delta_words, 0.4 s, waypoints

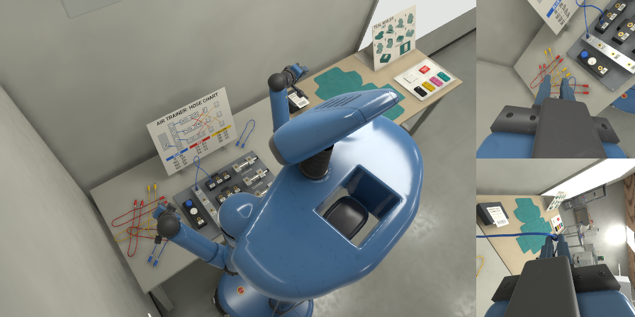R 336 1091 1158, 63 36 69, 41 -91 10, 12. L -246 1292 566, -21 75 63, 83 48 -29, 22. Base. Camera 1586, 3 85 53, 100 -4 0

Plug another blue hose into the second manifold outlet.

R left 52 up 11 near 19 tipaway 1 ccw 2 tipleft 1 close 12 L right 27 down 80 near 35 tipnear 15 ccw 18 tipright 6
